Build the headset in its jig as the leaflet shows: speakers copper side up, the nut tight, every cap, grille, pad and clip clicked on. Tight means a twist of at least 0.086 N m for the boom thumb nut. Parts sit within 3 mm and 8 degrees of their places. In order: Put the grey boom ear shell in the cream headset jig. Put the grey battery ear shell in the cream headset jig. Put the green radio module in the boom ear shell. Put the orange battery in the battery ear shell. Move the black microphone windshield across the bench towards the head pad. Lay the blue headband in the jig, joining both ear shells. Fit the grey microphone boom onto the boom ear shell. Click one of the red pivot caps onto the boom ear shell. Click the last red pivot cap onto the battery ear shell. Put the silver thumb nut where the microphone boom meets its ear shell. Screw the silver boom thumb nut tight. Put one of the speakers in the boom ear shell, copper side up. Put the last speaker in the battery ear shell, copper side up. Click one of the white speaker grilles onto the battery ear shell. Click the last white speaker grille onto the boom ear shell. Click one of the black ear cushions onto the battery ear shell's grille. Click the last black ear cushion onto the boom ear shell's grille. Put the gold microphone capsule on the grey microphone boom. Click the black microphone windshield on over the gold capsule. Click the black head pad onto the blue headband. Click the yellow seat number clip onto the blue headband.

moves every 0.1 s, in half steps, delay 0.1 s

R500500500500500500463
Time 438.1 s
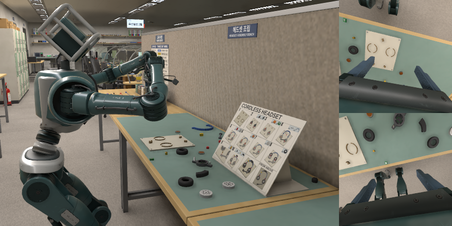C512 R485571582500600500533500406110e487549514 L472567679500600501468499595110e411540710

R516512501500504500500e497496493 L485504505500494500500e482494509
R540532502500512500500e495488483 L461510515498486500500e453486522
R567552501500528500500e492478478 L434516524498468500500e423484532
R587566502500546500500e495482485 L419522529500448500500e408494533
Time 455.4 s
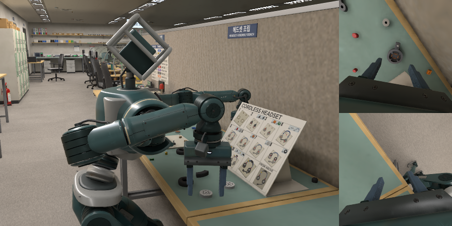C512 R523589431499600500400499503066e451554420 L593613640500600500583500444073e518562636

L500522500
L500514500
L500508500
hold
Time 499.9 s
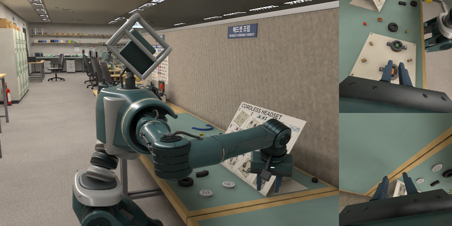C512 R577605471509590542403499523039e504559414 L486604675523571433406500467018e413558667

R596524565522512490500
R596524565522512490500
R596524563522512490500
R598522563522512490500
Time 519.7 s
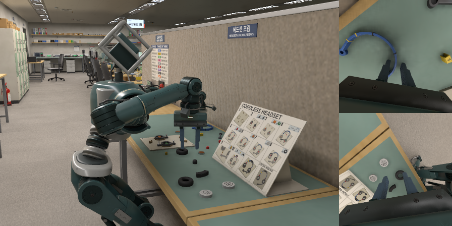C512 R518586512500600500400500503039e454552477 L548628731500600500459500409028e473569725

hold
hold
hold
hold
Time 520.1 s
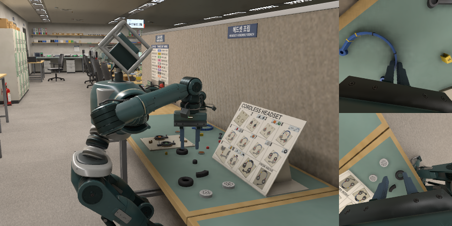C512 R518586512500600500400500503039e454552477 L548628731500600500459500409006e473569725

hold
hold
hold
L500480500
L500460500
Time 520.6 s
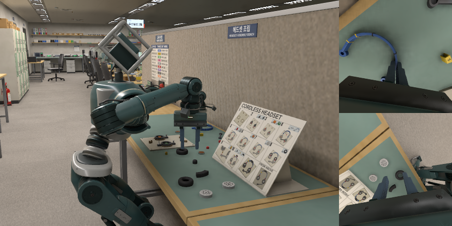C512 R518586512500600500400500503039e454552477 L548628731500600500459500409005e473569725

L499442496500494500500
L494436487500484500500
L480444454500468500500
L467458418500456500500
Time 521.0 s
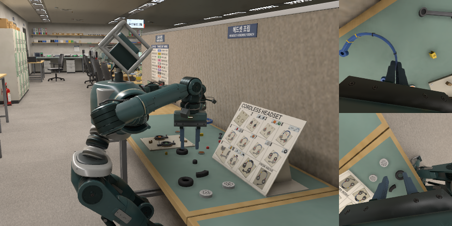C512 R518586512500600500400500503039e454552477 L547615728500600500467500406005e473565725

L458476398500450502500
L455490392498448502500
L454500389498448502500
L454502389498448502500
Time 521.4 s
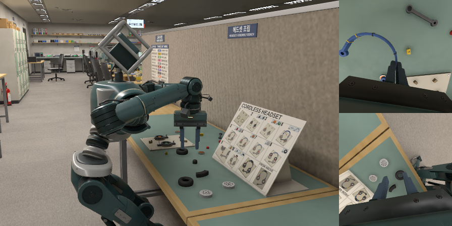C512 R518586512500600500400500503039e454552477 L538611707501600501503501400005e468563729

L455502392498448502500
L456502390498448502500e516496491
L456500390500448502500
L456500390500448502500
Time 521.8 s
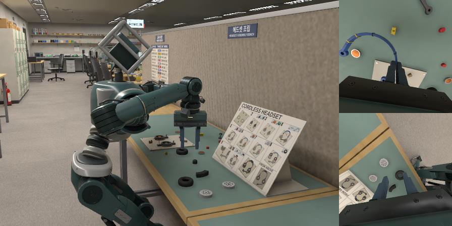C512 R518586512500600500400500503039e454552477 L529611683500600500541500409005e469564728

L455504392498448502500
L458508398498450502500
L468518423500464500500
L480526454500480500500
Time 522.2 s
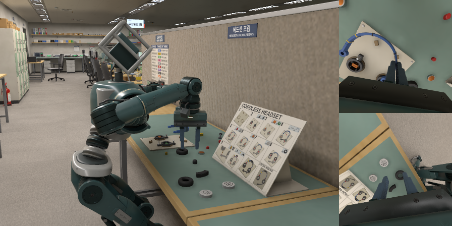C512 R518586512500600500400500503039e454551477 L520612661500600500571500429005e476564723

L492526480
L499522494
L500514500
L500508500
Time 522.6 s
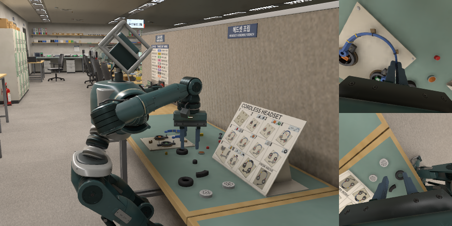C512 R518586512500600500400500503039e454551477 L519617657500600500575500433005e479566720

hold
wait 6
L502502502
L501504504502500500500
L501506506
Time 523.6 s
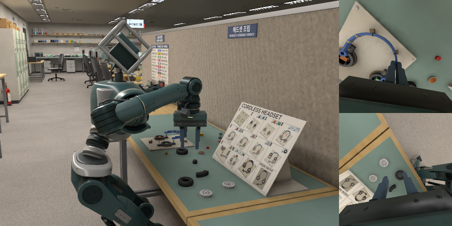C512 R518586512500600500400500503039e454551477 L519618657500600500574500433005e479567720

L501506506502502500500
L501508504
L500508500
L500512500
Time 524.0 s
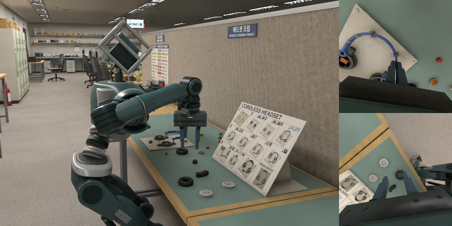C512 R518586512500600500400500503039e454551477 L519620658500600501574501433005e479568720

L500514500
L500516500
L500514500
L500508500
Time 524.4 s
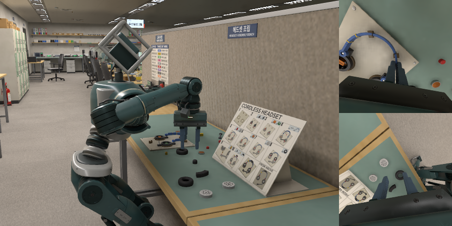C512 R518586512500600500400500503039e454551477 L519622658500600501574501433005e479569720

hold
hold
L500500500500500500510
hold
